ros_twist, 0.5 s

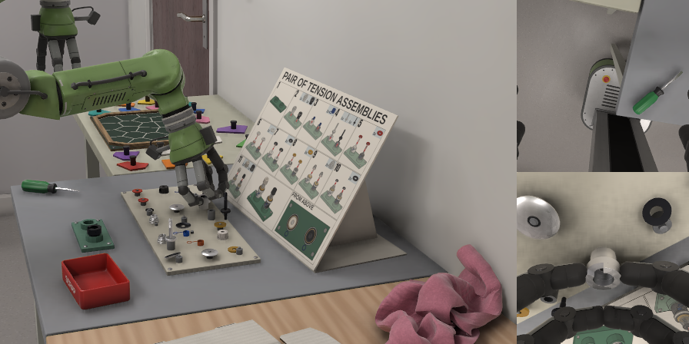R 616 -107 25, 33 -24 -91, 58 81 0, 19, tips 18 -17 131, 18 18 130, -18 6 130, -18 -6 130. L 369 198 201, 0 0 -100, 20 -98 0, 126, tips 18 74 147, 18 -74 147, -18 -74 147, -18 74 147. Base. Camera 261 -1535 587, 28 90 -32, 96 -29 2

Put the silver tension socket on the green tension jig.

right_twist: {linear: {x: -0.008, y: -0.002, z: 0.018}, angular: {x: 0.00, y: 0.00, z: 0.00}}
right_gripper: {position: 0.004}
right_thumb: {thumb_x: 0.000, thumb_y: 0.002, thumb_z: 0.000}
right_index: {index_x: 0.000, index_y: -0.002, index_z: -0.001}
right_middle: {middle_x: 0.000, middle_y: -0.004, middle_z: -0.002}
right_ring: {ring_x: 0.000, ring_y: 0.004, ring_z: -0.002}
left_twist: {linear: {x: 0.000, y: 0.000, z: 0.000}, angular: {x: 0.00, y: 0.00, z: 0.00}}
left_gripper: {position: 0.126}
left_thumb: {thumb_x: 0.000, thumb_y: 0.000, thumb_z: 0.000}
left_index: {index_x: 0.000, index_y: 0.000, index_z: 0.000}
left_middle: {middle_x: 0.000, middle_y: 0.000, middle_z: 0.000}
left_ring: {ring_x: 0.000, ring_y: 0.000, ring_z: 0.000}
cmd_vel: {linear: {x: 0.000, y: 0.000}, angular: {z: 0.000}}
